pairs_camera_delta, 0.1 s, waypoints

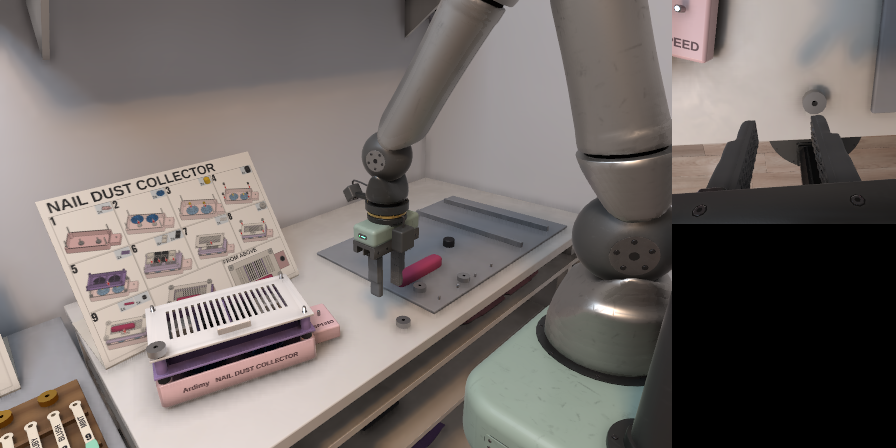R 87 102 757, 4 92 39, 74 -29 61, 40. Base. Camera 492, -5 -92 -39

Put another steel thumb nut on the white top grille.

position x=+29 y=+19 z=+22 rotation rx=+0.0 ry=-7.2 rz=-3.4 | base forward=+0 left=+1 turn_left=+0.0
